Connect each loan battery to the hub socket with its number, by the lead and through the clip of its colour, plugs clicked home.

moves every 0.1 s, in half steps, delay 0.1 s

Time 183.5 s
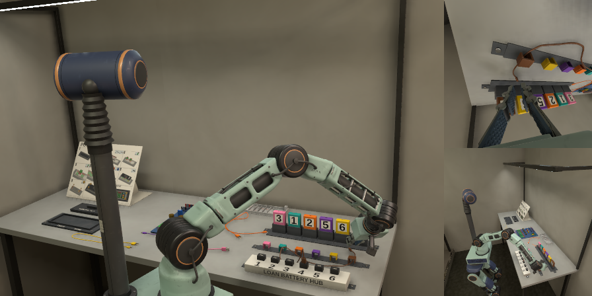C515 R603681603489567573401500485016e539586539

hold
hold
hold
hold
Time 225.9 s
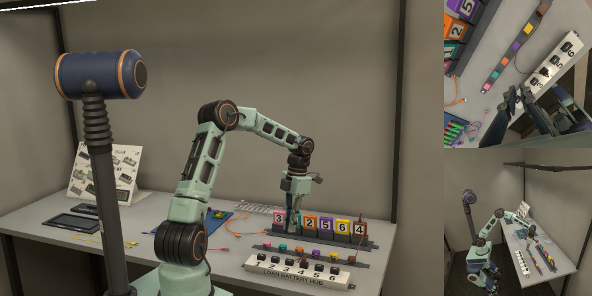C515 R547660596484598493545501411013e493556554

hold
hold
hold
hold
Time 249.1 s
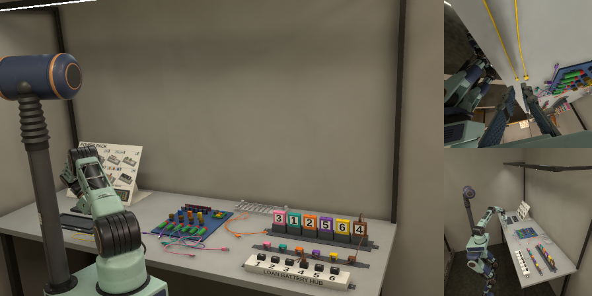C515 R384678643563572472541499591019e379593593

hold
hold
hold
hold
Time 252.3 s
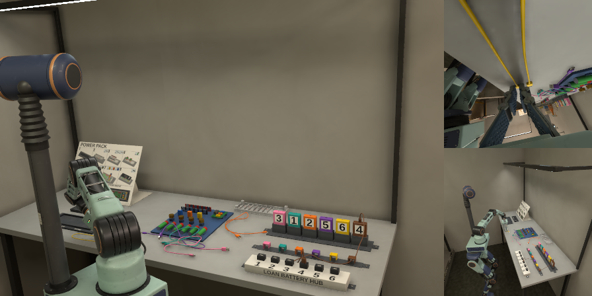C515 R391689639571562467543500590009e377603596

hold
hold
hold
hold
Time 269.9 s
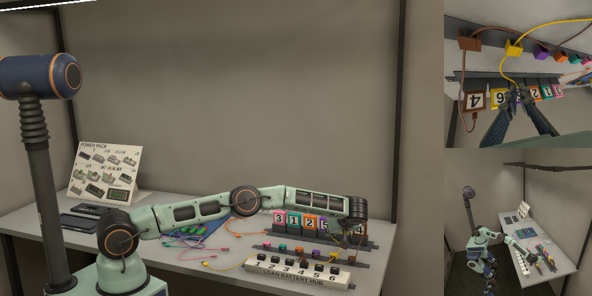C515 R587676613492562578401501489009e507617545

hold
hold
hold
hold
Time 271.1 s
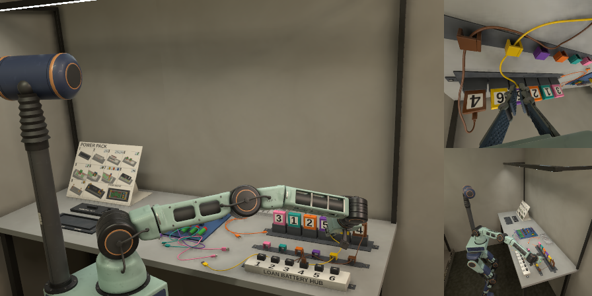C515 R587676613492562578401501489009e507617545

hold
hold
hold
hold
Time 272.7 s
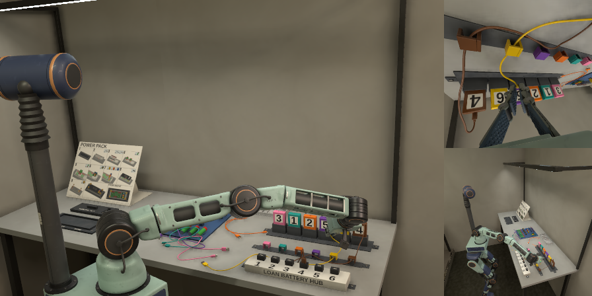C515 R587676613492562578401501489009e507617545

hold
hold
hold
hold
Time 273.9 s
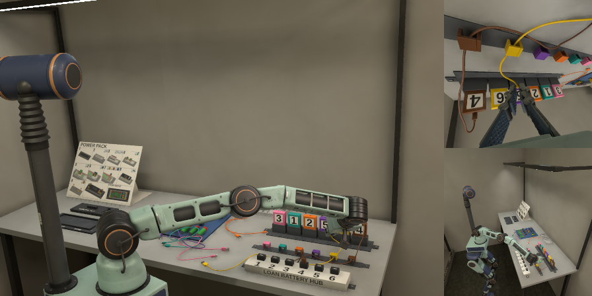C515 R587676613492562578401501489009e507617545

hold
hold
hold
R503496500500508506500
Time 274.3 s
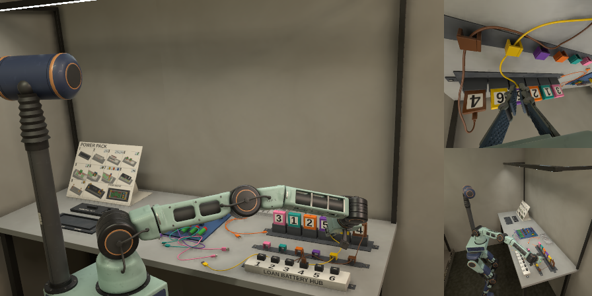C515 R587676613492562578401501489009e507617545

R503492500504518514500
R504486501507530522500
R506480502511542530500
R506476502512550537500
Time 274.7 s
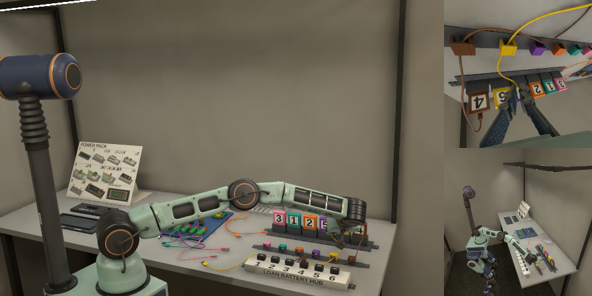C515 R588674613498558581401488506009e505607548

R506474500511556542500
R507472501513558546500
R506474502514558544500
R507478501513558543500
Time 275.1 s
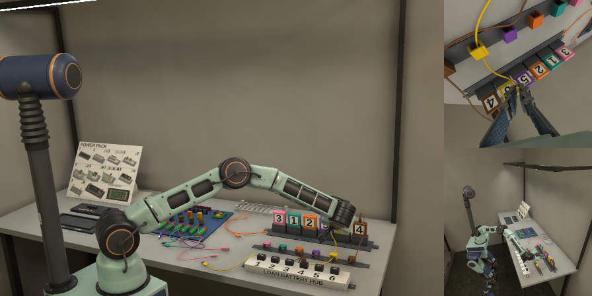C515 R589668613516551584421455542009e499591551

R505480504513556543500
R506482505513556543500
R508484507514558544500
R508484507514560544500
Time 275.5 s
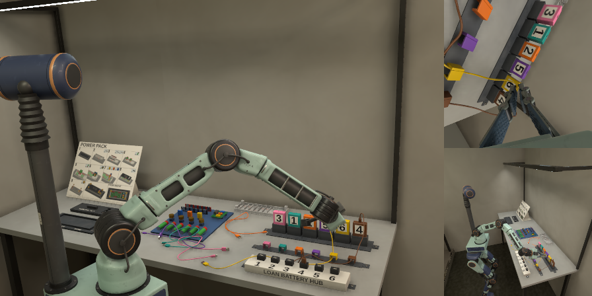C515 R590664614536551579464430562009e491580555

R508484507513560546500
R506482508513558546500
R506484508513556543500
R505486510513554540500
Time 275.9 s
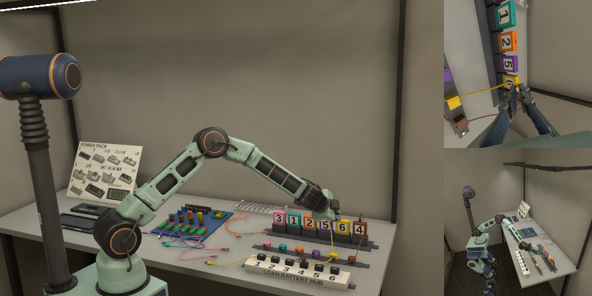C515 R592661616550557565518420557009e483573559

R506486511514552539500
R508488509512550537500
R508492509511548536500e476518551
R509496511512550537500e474540573
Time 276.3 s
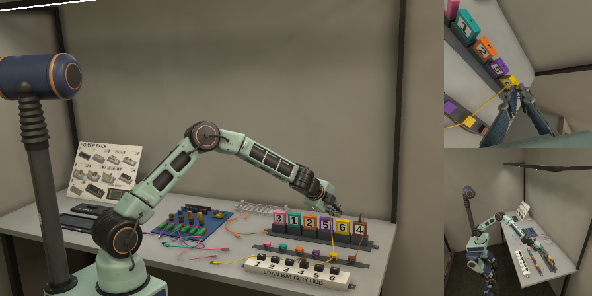C515 R593657618554567551559426534009e478573567

R510500516514552539500e478562579
R511498521514556542500e496572563
R511500521514558542500
R512502516514558542500
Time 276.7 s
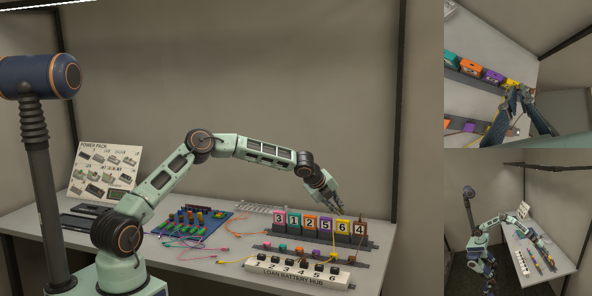C515 R595657622550578537585447499009e477588580

R512506513515550537500
R509508511512542532500
R506506508508528521500
R503504505507518514500
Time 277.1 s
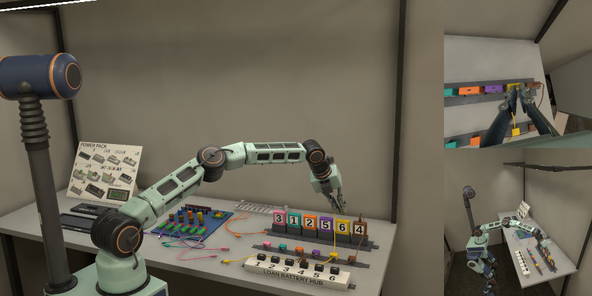C515 R597658624540587528589471465009e487600576

hold
hold
hold
hold
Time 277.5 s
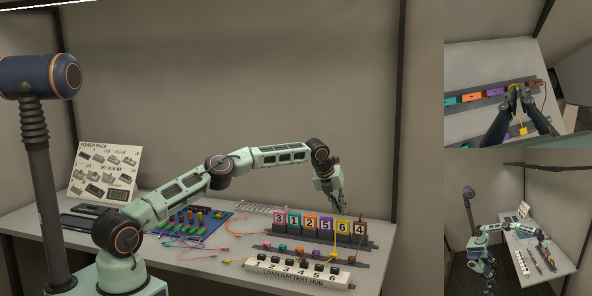C515 R598658625537588529588476459009e489602574

hold
R502506501
R500512503
R500518503
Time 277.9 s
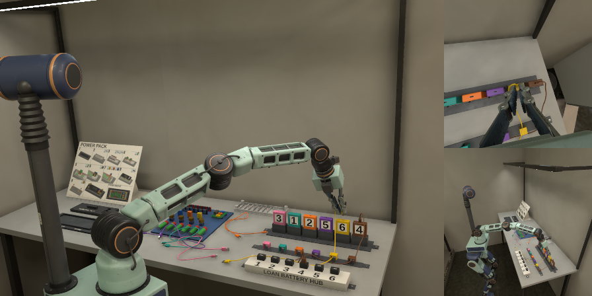C515 R598659625538588529588476459009e490603574

R500518503
R502514501
R502510501
R502506501
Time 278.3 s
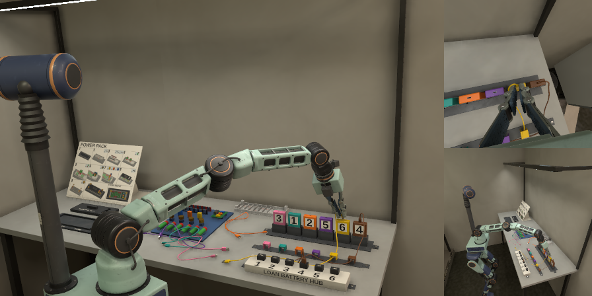C515 R598663626538588529588476459009e490604574

R502504501
R502504501
R500504503
R502504504
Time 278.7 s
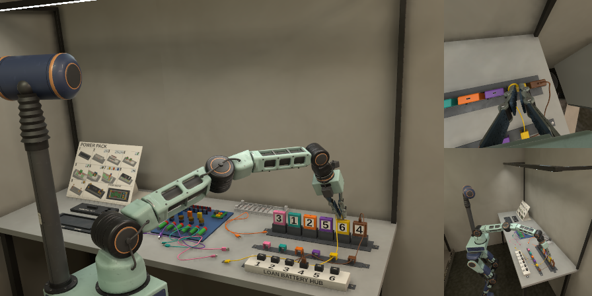C515 R598663626538588529588476459009e490605574

R502504504
R497504503
R495504503
R492502503
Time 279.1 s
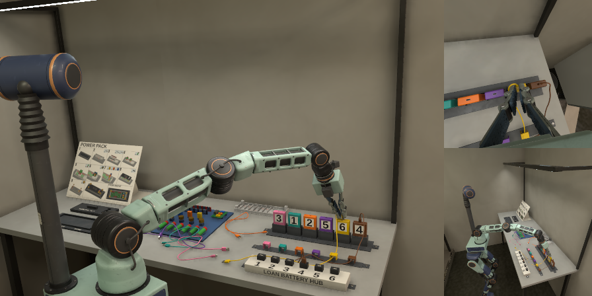C515 R598663626538588529588475459009e490605574

R490504502502500501500
R494504500512500505500
R497506497523500510500
R498508496529500512500
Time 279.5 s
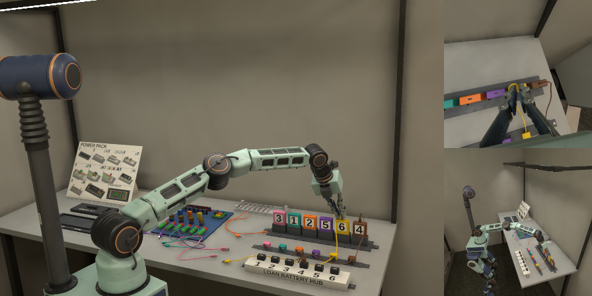C515 R597663626537587534588479458009e489601574

R498508496529500512500
R498510496529498512500
R500510494528498511500
R501510496
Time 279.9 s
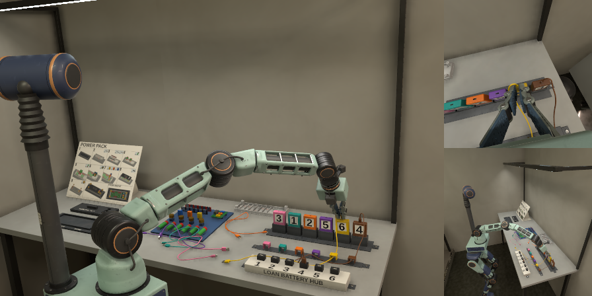C515 R598664624530579553589496455009e492598569

R501510498505500504500
R502512501
R503516500499500502500
R502518501
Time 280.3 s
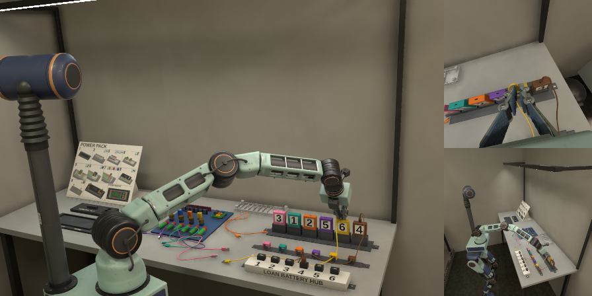C515 R599664623529577556589499455009e493599567

R502520501
hold
hold
hold
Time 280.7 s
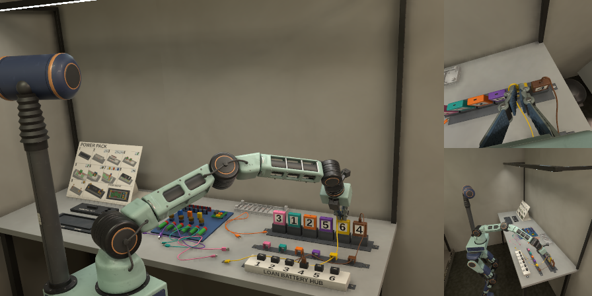C515 R599665624529577557589499455009e493600567

hold
R500512500
R502508501500500500500
R502504501
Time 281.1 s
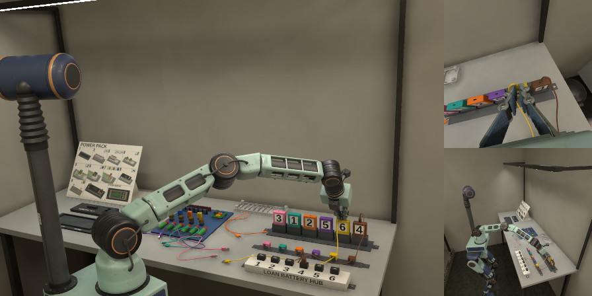C515 R599665624529577557589499455009e493600567

R502500501
hold
hold
hold
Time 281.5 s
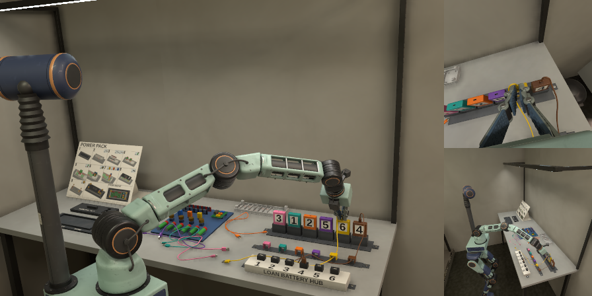C515 R599665624529577557589499455009e493600567

hold
hold
hold
hold
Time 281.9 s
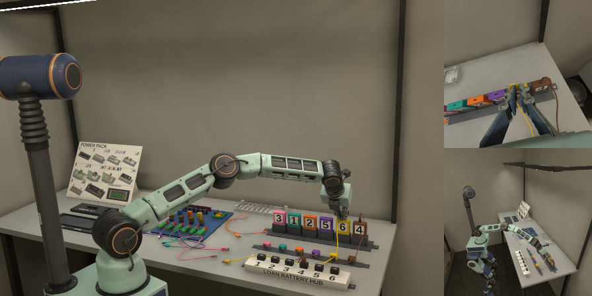C515 R599665624529577557589499455009e493600567

hold
hold
hold
hold
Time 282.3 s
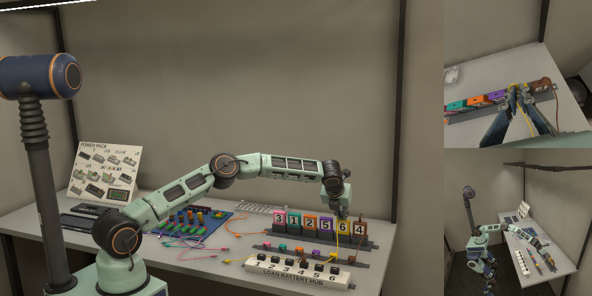C515 R599665624529577557589499455009e493600567

hold
hold
hold
hold
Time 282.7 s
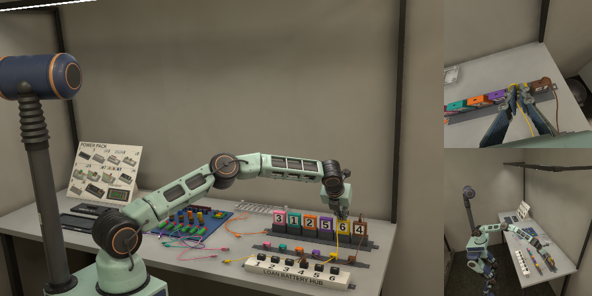C515 R599665624529577557589499455009e493600567

hold
R500506500
R501510498
R501516498
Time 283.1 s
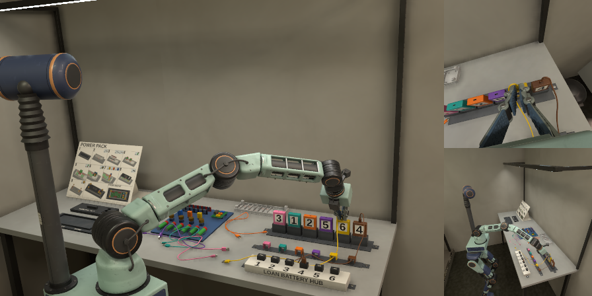C515 R599665624529577557589499455009e493600567

R500520500497502500500
R502526501496502502500
R502530501
hold
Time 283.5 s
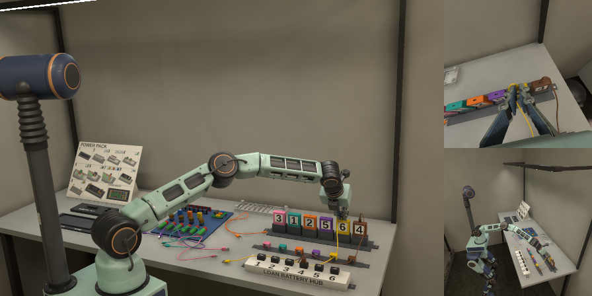C515 R599665624530577557589499455009e493600568

hold
R500520500
R500516500
R500510500
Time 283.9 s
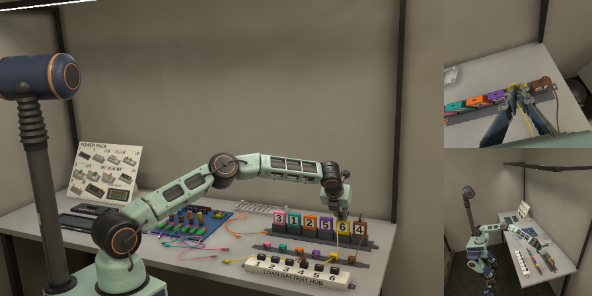C515 R599665624530577557589499455009e493600568

R500506500499500502500
hold
hold
hold
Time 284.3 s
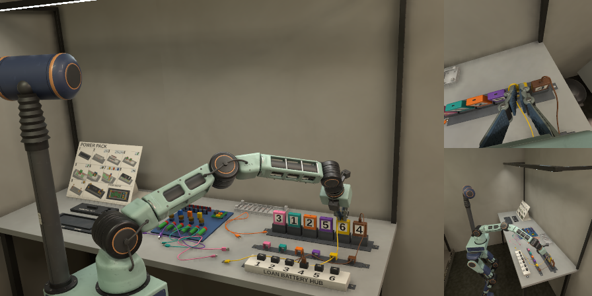C515 R599665624530577557589499455009e493600568

hold
hold
hold
hold
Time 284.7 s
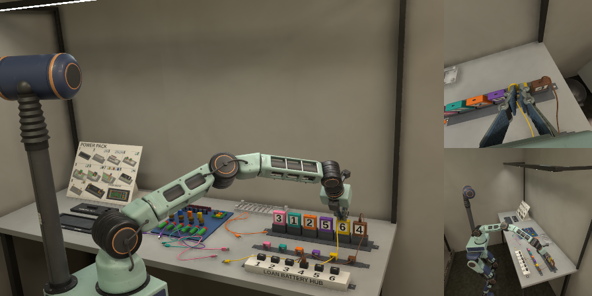C515 R599665624530577557589499455009e493600568

hold
hold
R500510500
R500514500
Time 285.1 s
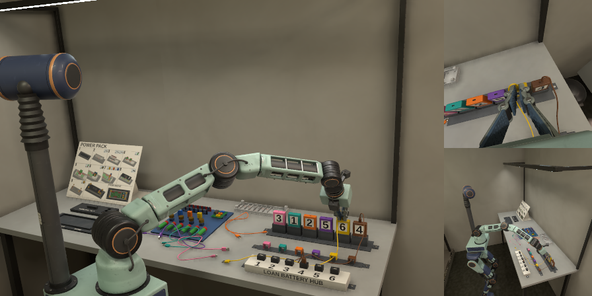C515 R599665624530577557589499455009e493600568

R500518500497502500500
R500522500
R501526498
R503528500495500503500
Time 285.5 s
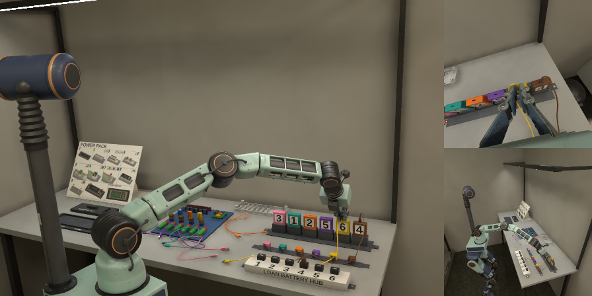C515 R599665624531576557589498454009e493599568

R503528503490500505500
R503528503485500508500
R505526504484500510500
R503528503485500508500
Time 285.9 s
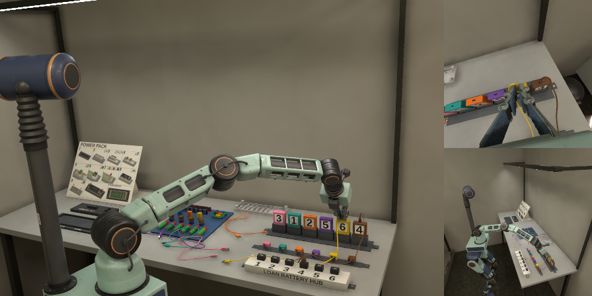C515 R599665624528580552589498454009e496605566

R503530500497500503500
R500532497510500495500
R498532496514502493500
R498532496512502495500
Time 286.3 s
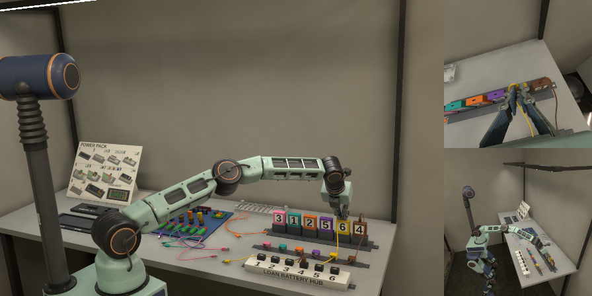C515 R599665624530578555589498454008e493600568

R500532497508500497500
R498530499504500498500
R500528500493500505500
R502526501484500510500
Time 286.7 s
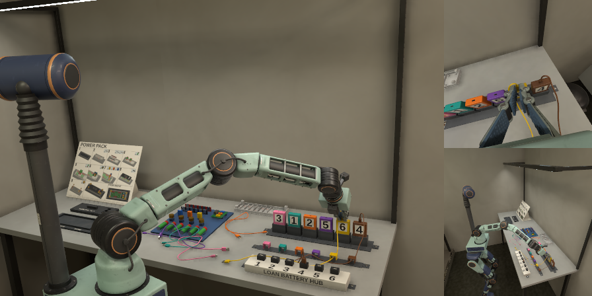C515 R599666623533572561589498454009e492597568

R502528504485500508500
R502528501
R498522499
R498516499
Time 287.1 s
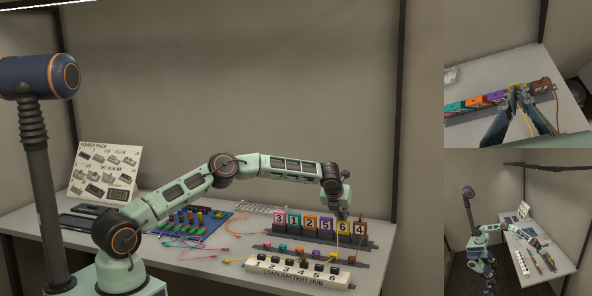C515 R599665624531576557589498454008e493599568

R498510499
R498506499499500502500
hold
hold
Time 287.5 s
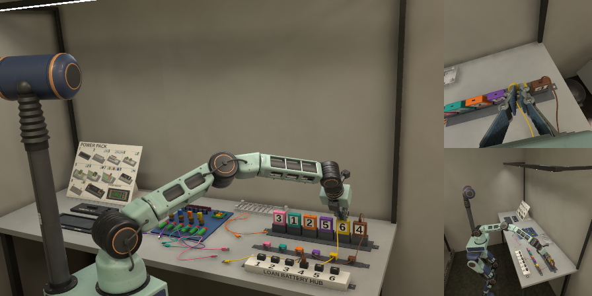C515 R599665623531576557589499454009e492599568

R500504500
hold
hold
R500504500499500502512
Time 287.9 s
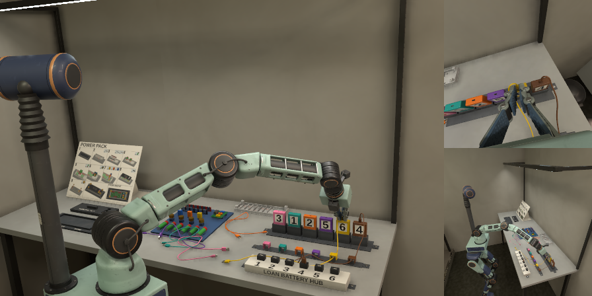C515 R599665624530576557589499454009e493599568

hold
hold
hold
hold
